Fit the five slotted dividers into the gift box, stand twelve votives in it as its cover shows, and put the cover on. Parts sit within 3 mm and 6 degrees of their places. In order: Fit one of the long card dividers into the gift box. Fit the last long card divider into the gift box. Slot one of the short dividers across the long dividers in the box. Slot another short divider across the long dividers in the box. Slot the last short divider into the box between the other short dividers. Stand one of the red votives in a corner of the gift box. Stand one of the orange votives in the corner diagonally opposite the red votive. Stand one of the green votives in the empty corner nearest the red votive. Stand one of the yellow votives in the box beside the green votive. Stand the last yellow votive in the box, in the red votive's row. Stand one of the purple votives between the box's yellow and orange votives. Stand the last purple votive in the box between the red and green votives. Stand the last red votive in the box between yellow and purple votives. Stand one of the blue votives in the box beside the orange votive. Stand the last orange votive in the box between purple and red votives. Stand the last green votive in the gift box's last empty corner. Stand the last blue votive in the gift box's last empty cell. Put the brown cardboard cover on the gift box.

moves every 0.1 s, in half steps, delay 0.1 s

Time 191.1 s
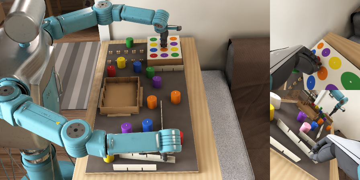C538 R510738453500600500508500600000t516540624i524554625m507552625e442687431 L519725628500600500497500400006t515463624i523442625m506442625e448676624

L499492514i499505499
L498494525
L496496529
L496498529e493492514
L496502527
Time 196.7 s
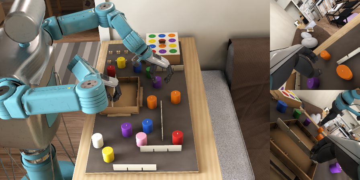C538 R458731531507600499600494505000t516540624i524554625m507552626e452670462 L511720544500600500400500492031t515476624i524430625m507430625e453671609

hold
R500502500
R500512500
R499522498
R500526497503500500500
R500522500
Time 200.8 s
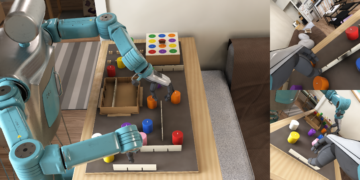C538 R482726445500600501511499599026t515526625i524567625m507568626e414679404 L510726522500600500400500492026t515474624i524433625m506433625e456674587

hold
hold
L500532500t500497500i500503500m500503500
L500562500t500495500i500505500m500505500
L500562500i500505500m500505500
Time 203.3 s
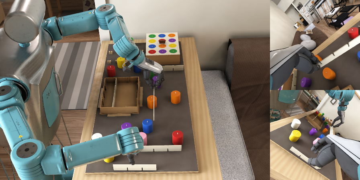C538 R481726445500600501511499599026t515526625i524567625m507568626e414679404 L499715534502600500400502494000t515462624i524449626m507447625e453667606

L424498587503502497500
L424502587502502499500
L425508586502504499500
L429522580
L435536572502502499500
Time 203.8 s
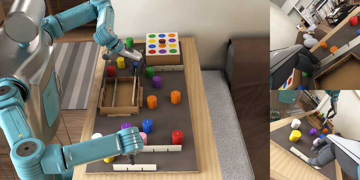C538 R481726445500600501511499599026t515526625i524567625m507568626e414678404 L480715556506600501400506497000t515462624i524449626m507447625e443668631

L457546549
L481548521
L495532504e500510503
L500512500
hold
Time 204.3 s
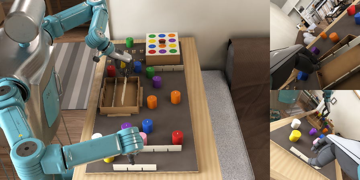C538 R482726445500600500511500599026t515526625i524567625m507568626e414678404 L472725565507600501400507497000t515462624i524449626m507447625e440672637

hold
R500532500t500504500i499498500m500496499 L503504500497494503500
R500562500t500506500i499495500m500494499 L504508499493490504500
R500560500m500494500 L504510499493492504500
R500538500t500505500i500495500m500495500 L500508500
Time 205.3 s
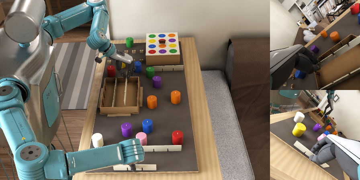C538 R482738444500600500511500599004t515537625i524557625m507556625e414682404 L473727565505600498400504492000t515462624i524449626m507447625e439674637

Rt500505500i500495500
Rt500503499i500499499m500499499 Lt502489497i499505498m499504499
Rt501507497i499498499m499498498
Rt501511495i499496498m499496497
Rt501511496m499495497
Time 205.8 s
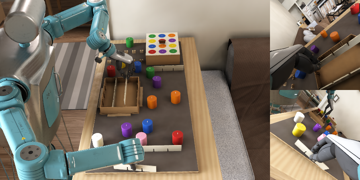C538 R481738444500600500511500599000t515540624i524555626m506554625e414682404 L473727565505600498400504492000t516461624i524449626m506447625e439674637

Ri499494498 L500500500502500499500
L499500498506500498500
L499500498509502498500
Ri499495498m500495498 L499506498
L500514500504500499500
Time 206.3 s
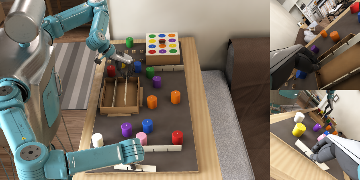C538 R481738444500600500511500599000t515540624i524554625m506553625e414682404 L473727565506600502400506493000t516461624i524449626m506447625e441674635

L500514497
L502508496500500500500
L500510497496500501500
L498514501493500501500
L498512501
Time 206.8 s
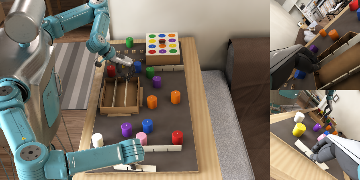C538 R481738444500600500511500599000t515540624i524553625m507553625e414682404 L473730564506600501400506493000t516461624i524449626m506447626e441676635

hold
L500500500
hold
L500500500
L500510500
L500522500499500498500
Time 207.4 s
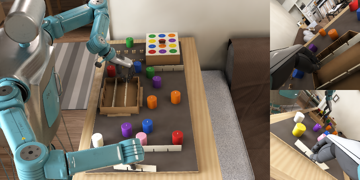C538 R481738445500600500511500599000t515540624i524553625m507553625e414682404 L473731564506600500400506493000t516461624i524449626m506447625e441677636

L500528500
L500524500
L500512500
L500504500
hold
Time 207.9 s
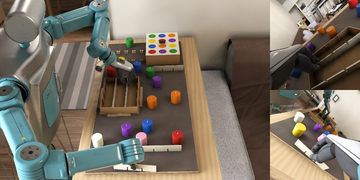C538 R481738444500600500511500599000t515540624i524553625m507553625e414682404 L473736564506600499400506493000t516461624i524449626m506447626e441680636

hold
R500488500 L500502500t501495498i499503499m500502499
R500474500 L500504500t499500500i500501500m500501500
R500460500 Lt500501500i500499500m500499500
R500448500 L500500500t500501500i500497500m500498500
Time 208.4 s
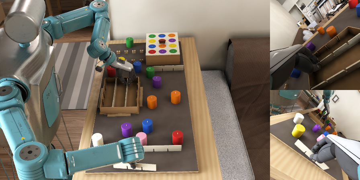C538 R481734444500600500511500599000t515540624i524553625m507553625e414680404 L473737564507600499400506493000t515462625i525448626m506447626e441680636

R501434504500498500500e501474502 L500476500t500502500i501494501m500497500e498480501
R497430513e503472503 L501450502500502500500t500502500i500495500m500497500e495464504
R494440536500498500500e503478503 L504432505500510500500t500508499i501486499m500492500
R489460559e509486505 L511434507501520502500t500511500i500484499m500489500
R488476573503496500500e511490507 L523448515501530502500t500508500
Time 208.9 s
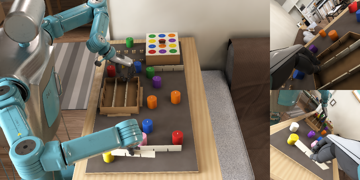C538 R480718450500600500509500600000t515540624i524553625m507553625e415675405 L473726565506600499400506498012t515468624i524442627m506440625e438672639

R486486577 L535466523500536500500i500493500
R486490580502498499500 L541480528498538501500i500498500
R484494581502496499500 L544488528500538503500
R486496580 L546492530501538502500
R487498578503498500500 L546494530500538500500
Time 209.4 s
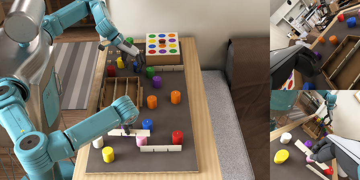C538 R477715470501600502506498600000t515540624i524553625m507553625e419674408 L483719571504600498405504530026t515474625i524432625m506433626e429672648

R487498578503498500500e528490521 L546498530500538500500
R486500580503496500500e530490524 L546500530500540500500
R484498578e532492526 L546500530503540500500
R484500578502498499500e530490527 L546500530503538500500
R487500578503496497500e533492530 L546500530501538502500
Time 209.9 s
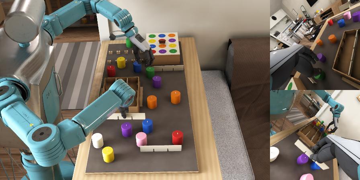C538 R473715491501600503504497600000t515540624i524553625m507553625e427671414 L495718579502600498421503561026t515474625i524432625m506433626e427674649

R486500580e535490536 L544500528500540500500
R486502580503498500500e536490540 L544504528503540500500
R486502580503496500500 L546502530503538500500
R484506578 L546504530503538500500
R486506577502498499500 L546506530502538499500
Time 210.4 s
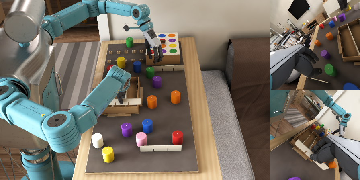C538 R469715513501600505501495600000t515540624i524553625m507553625e437669425 L507719587500600498446502584026t515474625i524432625m506433626e435676642

R486508577502498499500 L547508528502540499500
R486514574503496497500e532494554 L544510528503538500500
R490526563 L540518526504536499500
R493534550503498500500 L535524523503534497500
R493536529 L526526515502528499500
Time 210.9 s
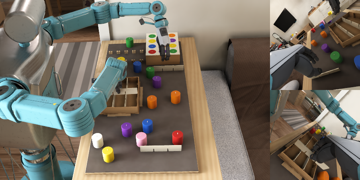C538 R465721533502600506498494600000t515540624i524553625m507553625e445669438 L519723594500600499482501598026t515474625i524432625m506433626e448679624

R498532510 L513526510503522500500
R500520500 L504516505503512500500
R500508500 L500506503502504499500
hold
hold
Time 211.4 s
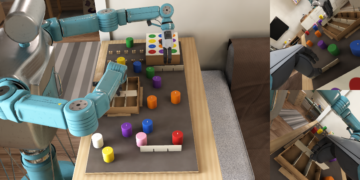C538 R465725534502600506498494600000t515540624i524553625m507553625e446672439 L520726595500600500492500600026t515474625i524432625m506433626e453679612

hold
hold
hold
R502500499
hold
hold
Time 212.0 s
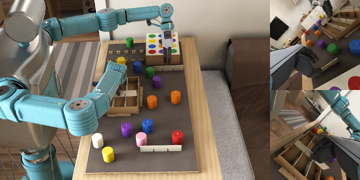C538 R465725534502600506498494600000t515540624i524553625m507553625e446672439 L520726596500600500492500600026t515474625i524432625m506433626e453679612

hold
R497504500502502496500 L502532499t500494500i500504500m500505500
R497510500505504493500 L503560500i500505500m500506500
R497512500 L500560500t500494500i500505500m500506500
R500510500502502499500 L500538500t500495500i500505500m500506500e505516475
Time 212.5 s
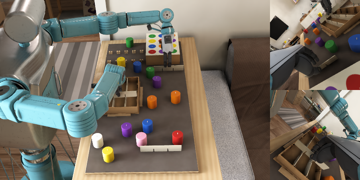C538 R465727534505600509500491600000t515540624i524553625m507553625e445672438 L520735595500600500492500600016t515469625i524437625m506438626e453683609

R498512501 L498520501t500495500i500505500m500506500e505506478
R497516500502500499500 Lt500495500i500505500m500506500
R497512500 L500500500t500495500i500505500m500506500
R497506500500500500500 Lt500495500i500505500m500506500
R500506500498500504500 Lt500495500i500506500m500504499
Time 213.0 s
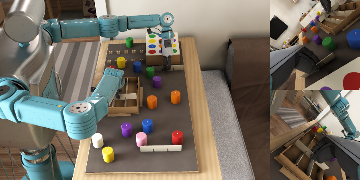C538 R464730534505599509500491600000t515540624i524553625m507553625e445673437 L520738595500600500492500600002t515462625i524444626m506446626e454684606

R503510500501500507500 Lt500498499m500502499
R501508502 Lt500494498i499501499m500504498
R500504500500500503500 Lt501491496i498501498m499506497
Lt501488496i498502498m499507496
Li499504498
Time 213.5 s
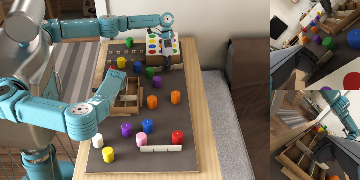C538 R464731534502600509500491600000t515540624i524553625m507553625e445675438 L520738595500600500492500600000t516460624i523446625m506448626e454684606

R500502500 Lt500490497i499506498m500505497
R500512500498500501500e503498503
R503522500
R503524500498500501500
R500522500
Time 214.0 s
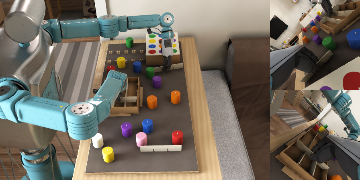C538 R465735534501600508500492600000t515540624i524553625m507553625e446676439 L520738596500600500492500600000t516460624i523446625m507448625e454684606

R500512500
R500504500
hold
hold
R500502500t500505499i499497499m500498499 L500486500e493496535
R500504500t501500500i500499500m500499500 L497470500e486490556
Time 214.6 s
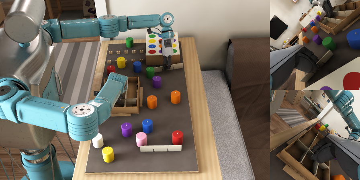C538 R465736534501600508500492600000t515540624i524553625m507553625e446677439 L520737595500600500492500600000t516460624i523446625m507448625e453684608

R500504500t500499500i500501500m500501500 L493452501i499504499e487480553
R500498500t500499500i500502500m500502500 L493434498
R499476498t500498500i500503500m500503500 L493424488500502500500
R502446496t500497500i500503500m500503500 L491424476497504500500
R512424483t500492500i500508500m500509500 L477444460497508500500
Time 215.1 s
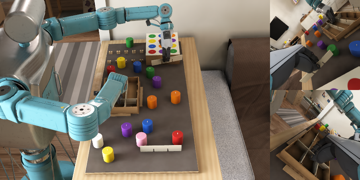C538 R465733534501600508500492600003t515538625i524556625m507556625e445675438 L519722594500600500493500600000t516460624i523446626m507448625e451677617

R523420462498500501500t500490500i500511500m500511500e484464474 L461466447497510500500
R538442437498502501500t500491500i500509500 L443486441496510498500e473500564
R550468417497504500500 L433494441496510498500
R557486406496504501500 L425498445496508498500
R559494402496502501500 L424498449497508500500
